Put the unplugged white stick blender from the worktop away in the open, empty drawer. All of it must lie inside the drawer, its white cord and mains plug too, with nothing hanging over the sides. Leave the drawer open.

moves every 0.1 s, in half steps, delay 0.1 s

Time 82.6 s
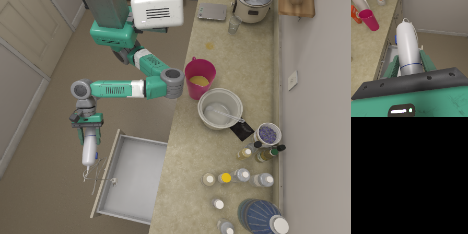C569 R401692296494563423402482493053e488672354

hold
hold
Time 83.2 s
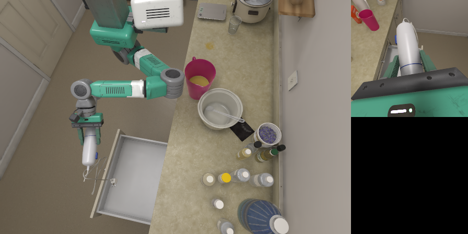C569 R401692296494563423402482493053e488672354

hold
hold
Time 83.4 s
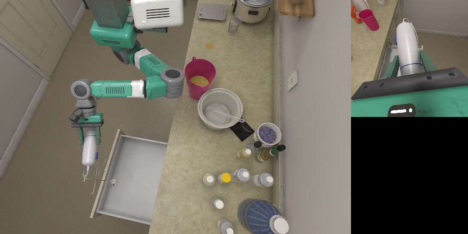C569 R401692296494563423402482493053e488672354

hold
hold
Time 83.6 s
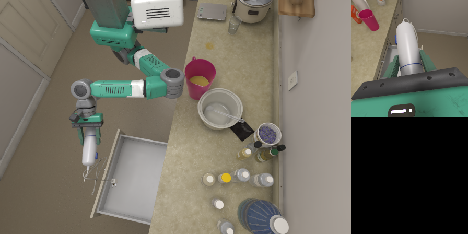C569 R401692296494563423402482493053e488672354

hold
hold
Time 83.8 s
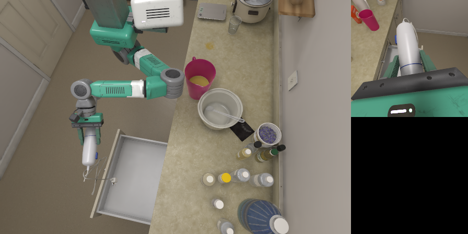C569 R401692296494563423402482493053e488672354

hold
hold
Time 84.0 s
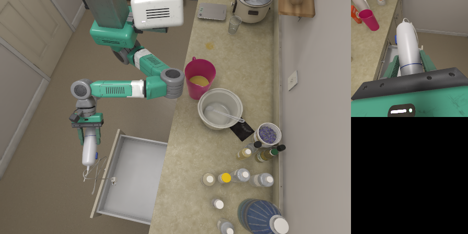C569 R401692296494563423402482493053e488672354

hold
hold
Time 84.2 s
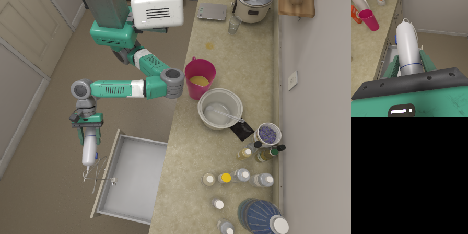C569 R401692296494563423402482493053e488672354

hold
hold
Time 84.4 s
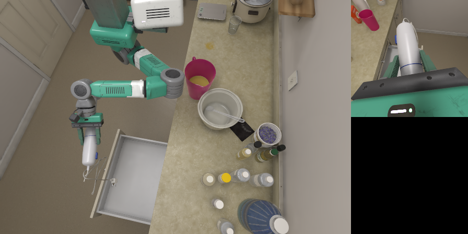C569 R401692296494563423402482493053e488672354

hold
hold
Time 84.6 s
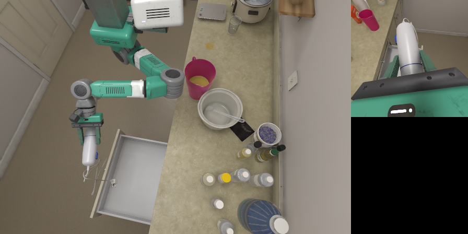C569 R401692296494563423402482493053e488672354

R500512500
R500532500
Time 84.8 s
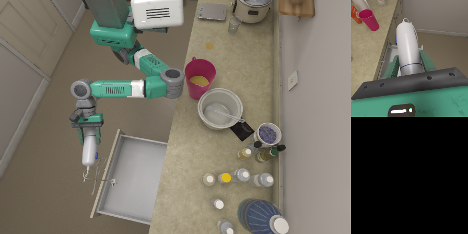C569 R401692296494563423402482493053e488672354

R500556500
R500576500502500500500
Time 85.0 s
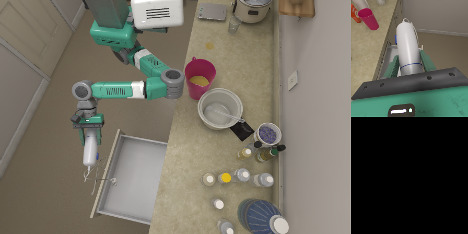C569 R401696296494563423402482493053e488673354

R500594502
R500604502
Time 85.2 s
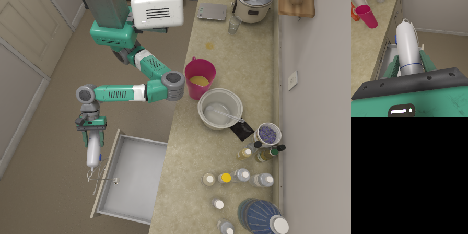C569 R401704295494563423402482493053e489678354

R500608502
R500610502504502500500
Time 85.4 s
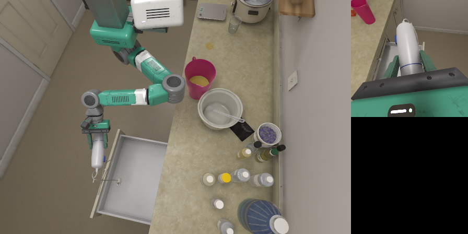C569 R401715295494563423402482493053e490684353

R500610502
R502608500
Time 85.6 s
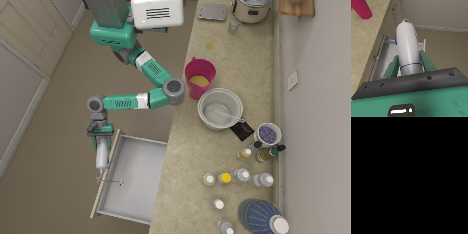C569 R401727295494564423402482493053e490690353

R500608500
R500610502502500500500
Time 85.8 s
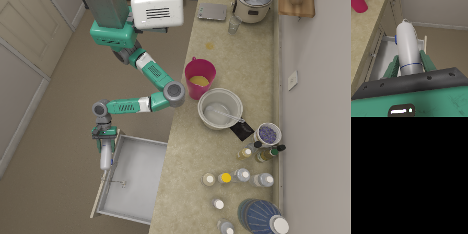C569 R401739295494564424402482493053e490697353

R500612502504500500500
R500610502
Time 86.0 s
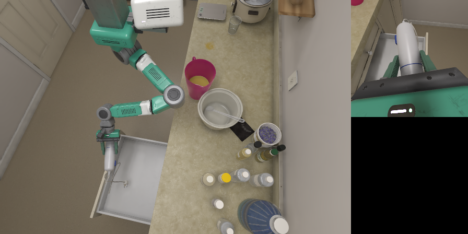C569 R401751295494565424402483493053e489704354

R500608500
R502610502502500502500
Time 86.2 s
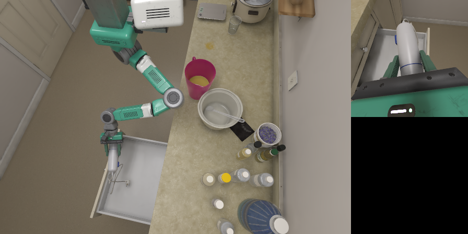C569 R401763295494565425402483493053e489710355

R502610500
R506610494504500500500
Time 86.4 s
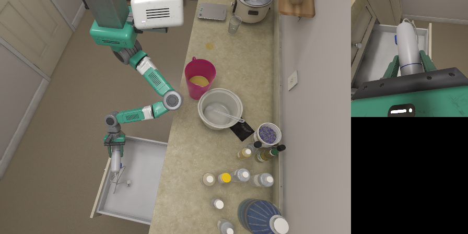C569 R401775295493565425402482493053e487717356

R513606483504502500500e488536507
R524598469e492528508
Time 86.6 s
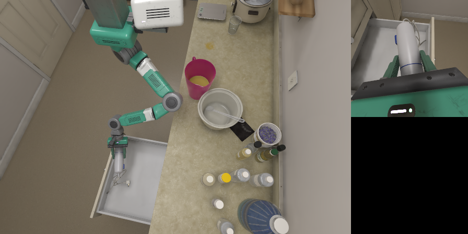C569 R401787294493566425402482493053e486723358

R537586450502504500500
R546570436502504500500
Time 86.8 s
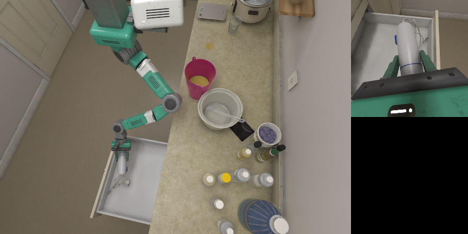C569 R403798291492567426402482494053e485727358

R558552423502504500500
R563538417502504500500
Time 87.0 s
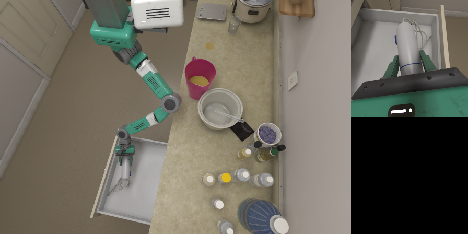C569 R408806285491567426402482496053e484728359

R565528412502506500500
R563526409500506500500
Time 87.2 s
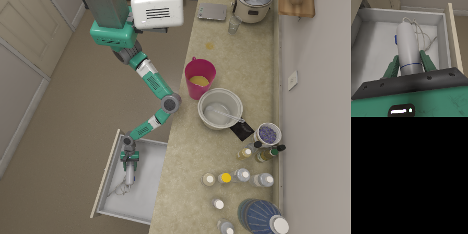C569 R414811277489568427402482497053e484727358

R561530413500504498500
R554540425500502496500
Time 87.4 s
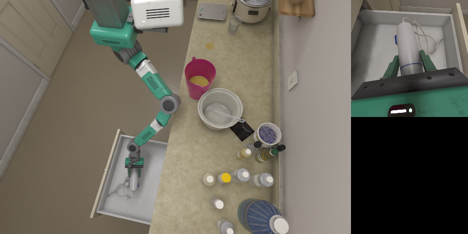C569 R420814267487568428402482500053e482726356

R539556448500502494500
R522574471500500492500
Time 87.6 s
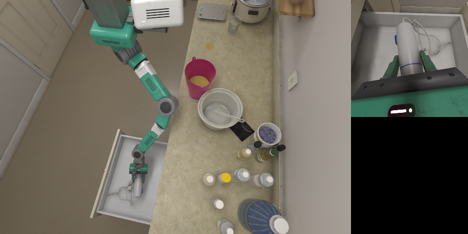C569 R426819259487568428401483501053e479727353

R509582490498500492500
R502578498498498492500
